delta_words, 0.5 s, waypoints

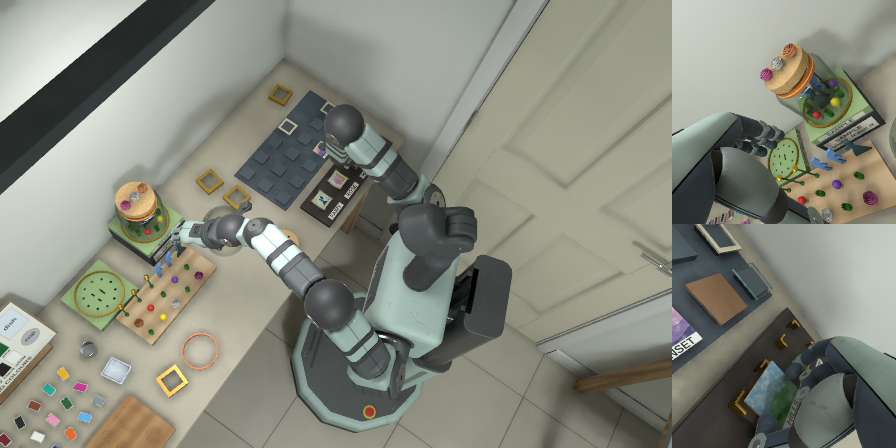R 263 1494 864, 0 100 0, 57 0 82, 26, tips 13 13 91, 14 65 91, 5 37 55, -8 35 49. L -156 1259 475, 0 100 0, 96 0 -28, 81, tips 13 10 103, 18 -89 104, 3 -89 105, -11 -90 102. Base. Camera 1526, 13 91 39, 99 -14 0

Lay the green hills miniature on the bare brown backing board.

R down 12 close 15t500504499i500495500m500501499r500501499 L right 0
